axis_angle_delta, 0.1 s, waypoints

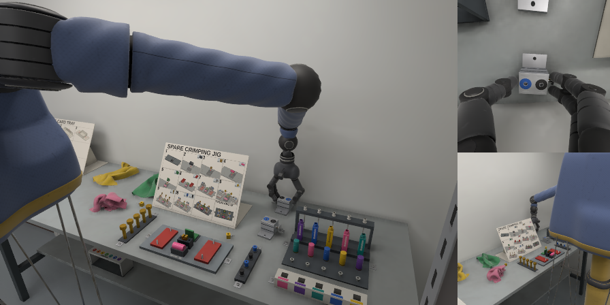R 847 -516 855, 0 0 -100, 12 99 0, 61, tips 0 -42 177, 15 41 178, -15 41 178. Base. Camera -276 -783 1543, 83 40 -38, 42 -91 -3

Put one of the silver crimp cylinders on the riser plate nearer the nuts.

position: 0.0 -0.1 0.1; rotation: -0.28 -0.21 0.94 0.7; gripper: 4.9; thumb: 0.0 0.6 0.0; index: 0.0 -0.7 0.0; middle: 0.0 -0.6 0.0
base: -0.1 0.0 0.0
